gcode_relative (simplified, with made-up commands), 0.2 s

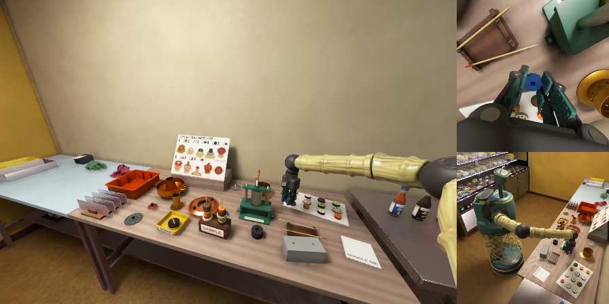R 850 -409 911, 1 -1 -100, 93 37 0, 27. Base. Camera 143 -9 1451, 94 -8 -32, -8 -100 0

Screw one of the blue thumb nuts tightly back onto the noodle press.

G91 G1 X-0.5 Y9.1 Z41.5 A0.2 B0.2 C17.5 S21.0
